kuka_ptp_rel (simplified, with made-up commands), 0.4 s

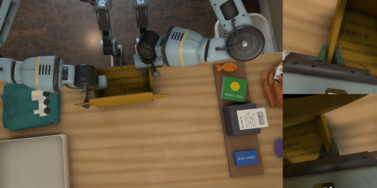R joints 104 34 -103 115 72 -77 83, 404 -119 29, 2 -1 -100, 4 -100 1, 10. L joints 113 25 -123 131 -129 72 -61, 346 104 17, 25 0 -97, 4 -100 1, 23. Torso joints 424. Base. Camera 578 54 942, -15 1 -99, 8 100 0

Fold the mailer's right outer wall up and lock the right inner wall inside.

R: PTP_REL {A1 0.01, A2 -0.11, A3 -0.01, A4 -0.20, A5 0.26, A6 -0.07, A7 -0.42}
R: GRIP(8.3)
L: PTP_REL {A1 -0.50, A2 -0.52, A3 -0.58, A4 1.21, A5 -3.43, A6 2.03, A7 2.63}
L: GRIP(23.8)
